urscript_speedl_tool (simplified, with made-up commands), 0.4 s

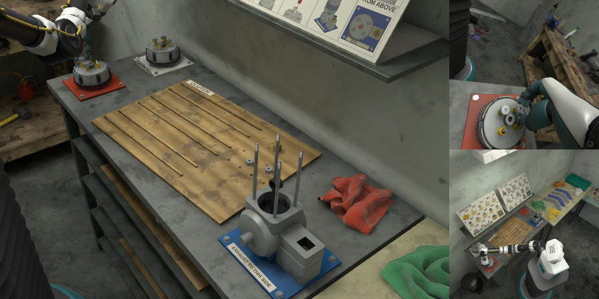R -458 655 1337, 0 100 0, -100 0 -7, 18, tips 15 30 125, 24 63 126, 6 64 126, -10 41 66, -21 39 59. Base. Camera 759, 0 61 79, 100 0 0

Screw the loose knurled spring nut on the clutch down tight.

speedl(in_tool([0.003, 0.001, 0.006, -0.01, 0.00, -0.21]), a=5)
rq_move(207)
set_thumb([0.000, 0.000, 0.000])
set_index([0.000, 0.000, 0.000])
set_middle([0.000, 0.000, 0.000])
set_ring([0.000, 0.000, 0.000])
set_little([0.000, 0.000, 0.000])
set_base([0.000, 0.000, 0.000])
